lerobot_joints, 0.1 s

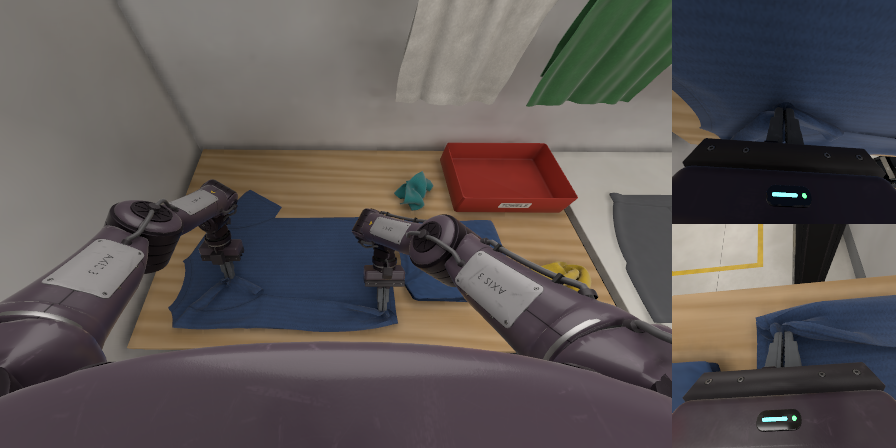R joints 56 -7 -144 23 -73 54 124, 333 -135 26, -69 0 -72, 0 100 0, 3. L joints 60 17 -122 23 -70 29 102, 429 337 28, -43 -1 -90, 0 -100 1, 4. Torso joints 945. Base. Head 0 58. Camera 126 3 821, 53 0 -85, 0 -100 0
{"right_j1.pos": 55.6, "right_j2.pos": -7.5, "right_j3.pos": -144.4, "right_j4.pos": 23.0, "right_j5.pos": -72.8, "right_j6.pos": 54.2, "right_j7.pos": 124.5, "right_grip.pos": 2, "left_j1.pos": 59.6, "left_j2.pos": 17.0, "left_j3.pos": -122.5, "left_j4.pos": 22.8, "left_j5.pos": -70.0, "left_j6.pos": 28.8, "left_j7.pos": 102.4, "left_grip.pos": 3, "t1.pos": 944.5, "forward.pos": 0.0, "left.pos": 0.0, "turn_left.pos": 0.0, "pan.pos": 0.1, "tilt.pos": 58.1}

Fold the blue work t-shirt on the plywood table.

{"right_j1.pos": 56.1, "right_j2.pos": -6.9, "right_j3.pos": -144.0, "right_j4.pos": 24.3, "right_j5.pos": -72.2, "right_j6.pos": 53.6, "right_j7.pos": 125.4, "right_grip.pos": 0, "left_j1.pos": 58.8, "left_j2.pos": 15.0, "left_j3.pos": -125.1, "left_j4.pos": 19.5, "left_j5.pos": -69.4, "left_j6.pos": 31.7, "left_j7.pos": 102.4, "left_grip.pos": 3, "t1.pos": 944.9, "forward.pos": 0.0, "left.pos": 0.0, "turn_left.pos": 0.0, "pan.pos": 0.1, "tilt.pos": 58.1}
